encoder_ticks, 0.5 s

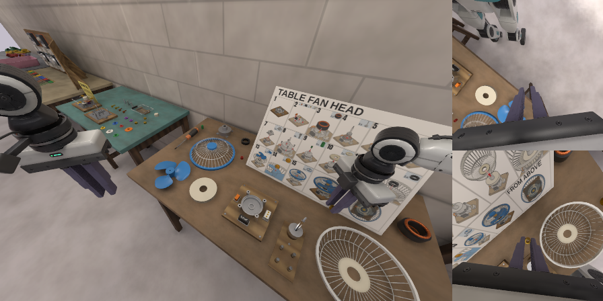R joints 98 76 -109 119 86 -80 -50, 371 -356 110, 0 -1 -100, -100 -4 0, 15. L joints 121 67 -113 119 103 -89 65, 381 300 228, 0 0 -100, -25 97 0, 17. Torso joints 395. Base. Camera 153 -3 570, 73 -3 -68, -4 -100 0
3167,2918,803,3402,3025,1143,1482,15,3423,2808,767,3407,3221,1030,2783,17,395,0,0,2048

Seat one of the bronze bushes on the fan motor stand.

3138,2666,820,3365,3041,1172,1471,0,3423,2808,767,3406,3222,1029,2782,17,395,0,0,2048
